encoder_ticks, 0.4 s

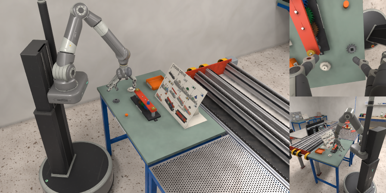R joints -78 34 -50 128 33 44 146, 404 231 122, 0 0 -100, -95 -30 0, 103, tips 0 -69 176, 30 125 157, 0 57 178, -30 121 161. Torso joints 799. Base. Camera 704 -1501 1352, -7 80 -60, 100 9 0
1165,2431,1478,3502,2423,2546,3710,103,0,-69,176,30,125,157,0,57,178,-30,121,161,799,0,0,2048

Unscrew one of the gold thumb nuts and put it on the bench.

1183,2467,1458,3430,2400,2617,3799,72,0,-55,176,30,125,157,0,38,178,-30,124,157,798,0,0,2048
